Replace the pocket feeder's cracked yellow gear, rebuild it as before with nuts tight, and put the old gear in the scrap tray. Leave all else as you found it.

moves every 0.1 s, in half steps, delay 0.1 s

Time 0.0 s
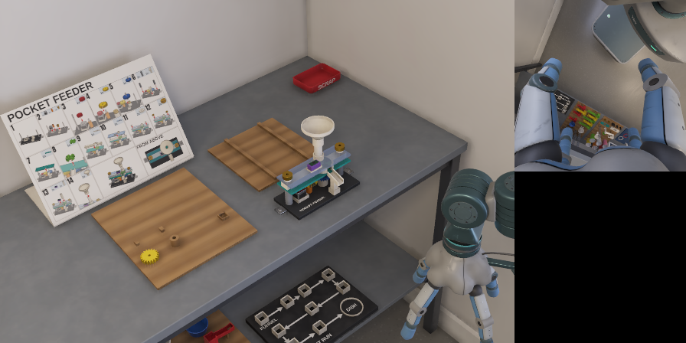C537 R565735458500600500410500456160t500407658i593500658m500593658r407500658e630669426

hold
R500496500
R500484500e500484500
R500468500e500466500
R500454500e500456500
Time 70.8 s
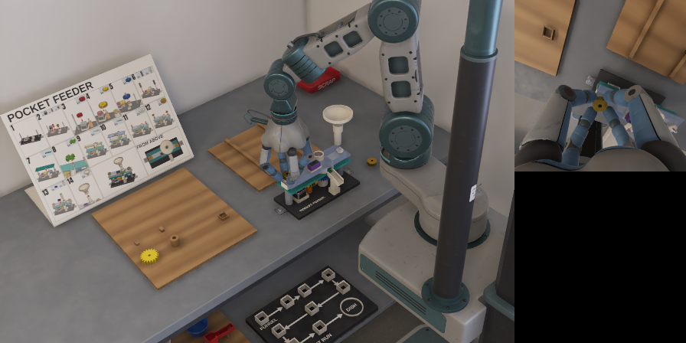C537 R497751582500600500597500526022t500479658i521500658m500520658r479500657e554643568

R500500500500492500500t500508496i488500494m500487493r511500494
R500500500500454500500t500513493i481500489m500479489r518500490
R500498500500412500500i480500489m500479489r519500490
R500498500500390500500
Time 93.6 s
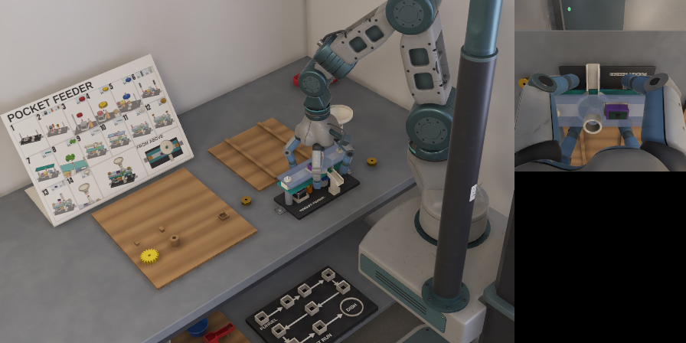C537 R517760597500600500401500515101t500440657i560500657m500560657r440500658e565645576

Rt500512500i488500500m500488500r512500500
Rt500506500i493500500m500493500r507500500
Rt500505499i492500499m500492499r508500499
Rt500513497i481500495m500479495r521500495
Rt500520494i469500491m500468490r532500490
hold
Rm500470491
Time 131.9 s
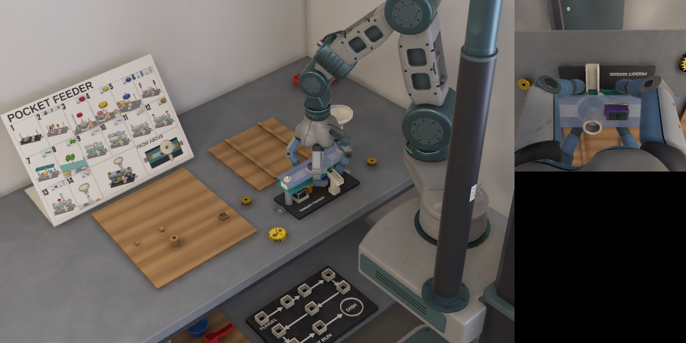C537 R517760597499600500401499515078t500452657i548500657m500549657r451500657e564644576

R500502500t500513498i478500494m499477494r523500494
Rt500504500i492500499m500492499r508500499
Rt500499500i501500500m500501500r499500500
Rt500497500i503500500m500503500r497500500
Rt500496500i504500500m500505500r495500500
Rt500493500i508500500m500508500r493500500
Rt500492500i508500500m500508500r492500500
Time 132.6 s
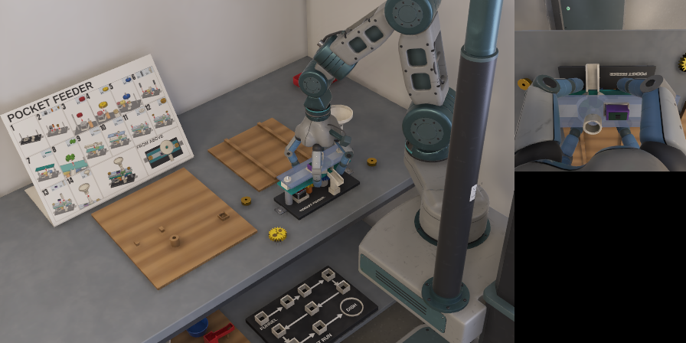C537 R517760597499600500401499515085t500448657i552500657m500552658r448500657e564644576

Rt500496500i505500500m500504500r496500500
Ri501500500r499500500
Rm500499500
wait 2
R500482500
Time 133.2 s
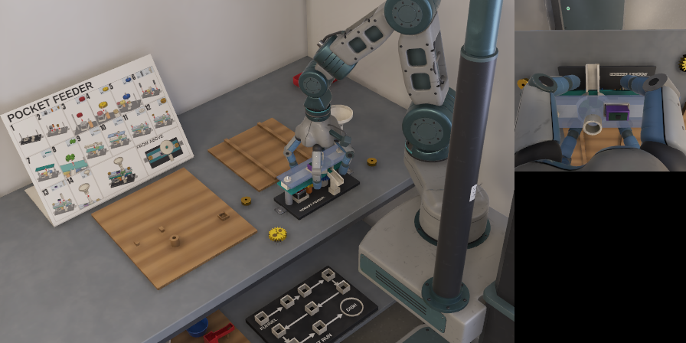C537 R517761597499600500401499515097t500442657i558500657m500558658r442500657e564644576

R500464500500498498500
R500444500
R496434501500496500500t500506500i494500500m500494500r506500500
R483440497500480500500t500512500i488500500m500488500r512500500
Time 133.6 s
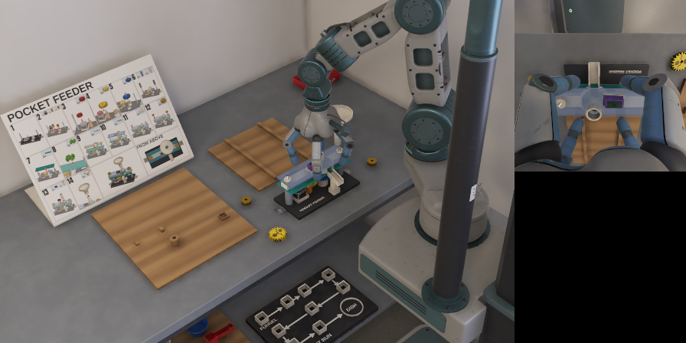C537 R517752597500600500401500514097t500442657i558500657m500558658r442500657e569643574

R464454491500458500500t500512500i488500500m500488500r512500500
R432474485500432498500t500512500i488500500m500488500r512500500
R410492479500410498500t500511500i488500500m500488500r512500500
R402500477500396500500t500511500i488500500m500487500r512500500
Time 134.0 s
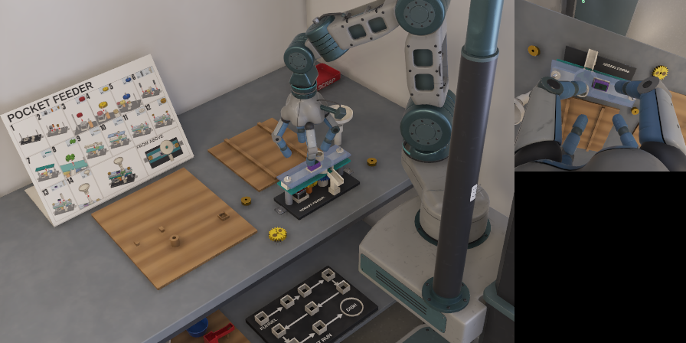C537 R507743595500600500403500477068t500457657i544500658m500544658r456500657e568643573

R404502476500392502500t500510500i488500500m500488500r512500500
R408506478500392502500t500503500i495500499m500495499r505500499
R410516479500392500500t500509497i486500495m500486495r514500495
R417532482500392500500t500502500i495500499m500495499r504500499
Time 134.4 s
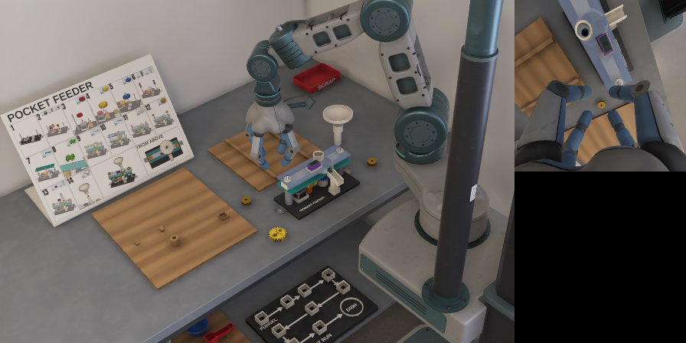C537 R487744590501600500448500414046t500467657i533500657m500532657r467500657e551646574

R425550482500392502500t500509497i486500495m500486495r513500496
R440574487501396504500t500500501i500500501m500500501r500500501
R458588492500404502500t500507497i490500496m500490496r510500496
R479578496500428502500t500495502i508500503m500509503r493500503
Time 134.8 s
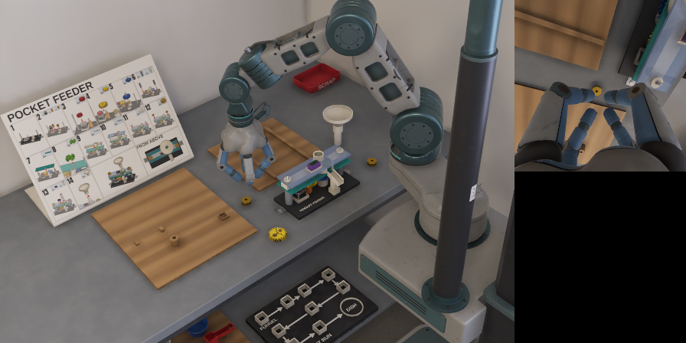C537 R472757587501600500523499403030t500473656i523500654m500522654r476500654e534653575

R494556499500454502500i508500503m500509503
R502530500501478504500r491500504
Rt500498501
Ri502500501
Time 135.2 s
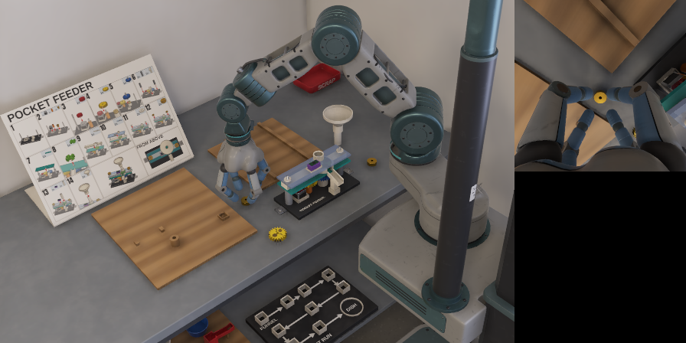C537 R470767587500600500551500414041t500469657i529500657m500530657r471500657e527659576

hold
hold
R498506502
R498514502
R500522502e495516505
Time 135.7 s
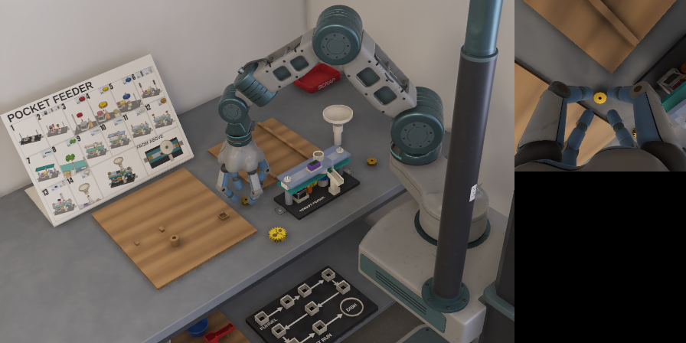C537 R470767587500600500551500414042t500469657i530500657m500530657r470500657e527659576

R502524500
R502520502
R498514500
R498508500
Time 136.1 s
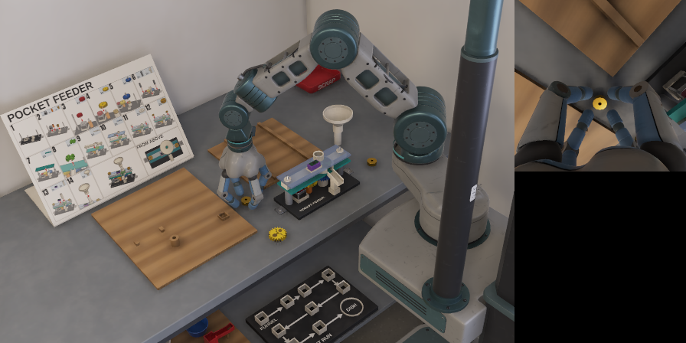C537 R471772587500600500551500414042t500469657i530500657m500530657r470500657e525661577

hold
hold
Rt500506500i494500500m500495500r506500500
Rt500512500i488500500m500489500r512500500
Rt500512500i488500500m500489500r512500500
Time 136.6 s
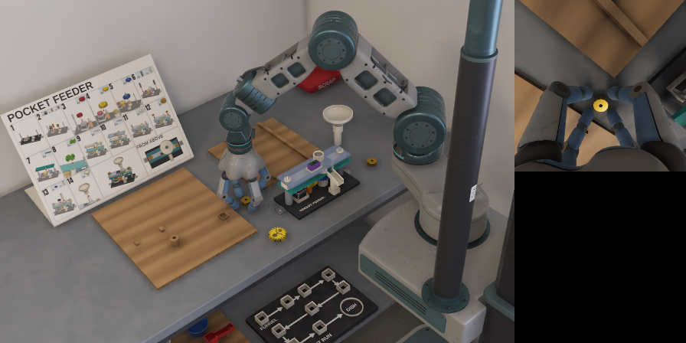C537 R470773587500600500551500414040t500470657i530500657m500530657r471500658e525662577

Rt500502499i497500499m500497499r503500499
Rt500505497i491500496m500491496r509500496
Rt500509495i485500492m500485493r515500492
Rt500512495i482500491m500482492r518500491
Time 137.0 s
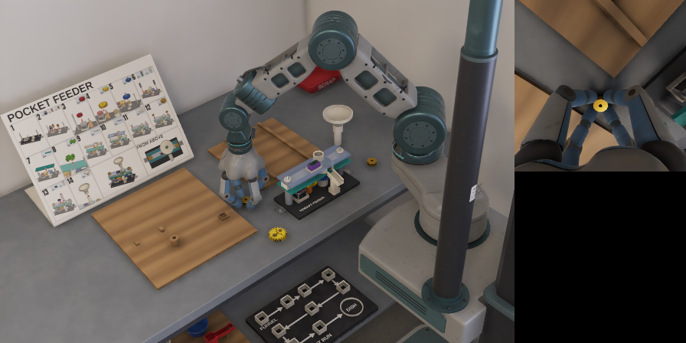C537 R470773587500600500551500414022t500480656i521500657m500521657r480500657e525662577

Rt500510496
hold
hold
R502490500
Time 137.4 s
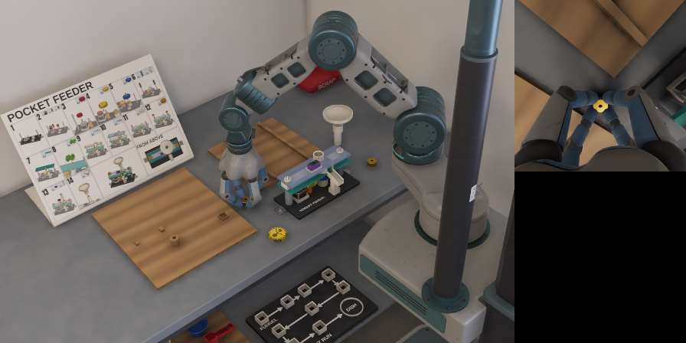C537 R470773587500600500551500414019t500482656i519500656m500519656r481500656e525662577

R502478500
R500468500
R498458500
R500438500500492498500
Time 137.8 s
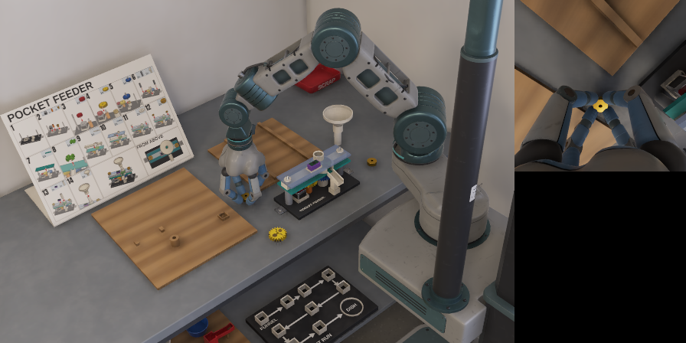C537 R470769587499600500551500414019t500482656i519500656m500519656r481500656e527660576

R504416499500482498500
R520408496500476500500
R540416494500472500500
R567440491500468498500
